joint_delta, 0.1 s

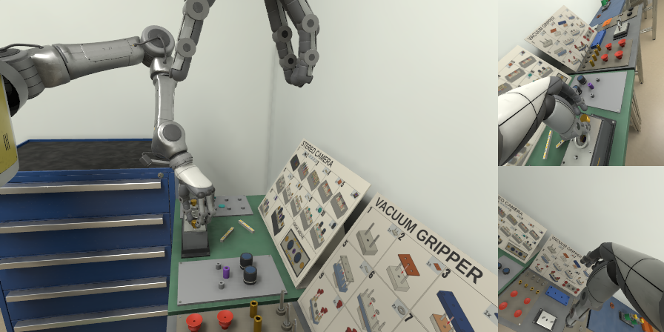R joints 81 84 -40 98 -93 92 -146, 569 -337 498, 0 0 -100, 100 0 0, 104, tips 9 -10 133, 25 112 135, 7 113 135, -11 113 131. L joints 98 53 -134 124 0 -28 110, 528 87 94, -1 -1 -100, -72 70 0, 22, tips 15 -31 134, 26 -69 135, 6 -70 135, -11 -43 71. Torso joints 792. Base. Camera 516 -672 509, 19 93 -32, 98 -19 4

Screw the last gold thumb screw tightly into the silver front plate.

R499500500500500499500500 L446468587581667195595500t500500500r500500500 B500500500
